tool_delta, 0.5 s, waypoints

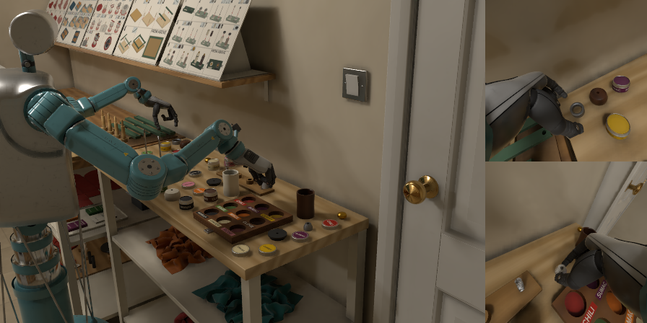R 45 593 1442, 20 90 39, 84 5 -54, 8, tips 15 31 124, 15 64 125, 7 44 66. L -344 572 2080, 21 92 -33, -83 -1 -55, 42, tips 15 -7 124, 15 -86 125, 6 -43 74. Base. Camera 656, -1 34 94, 100 4 0

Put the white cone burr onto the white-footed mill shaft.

R549390465512499473492t501506499i501493498m500501497 L500500500500500500499t500500500i500500500m500500500
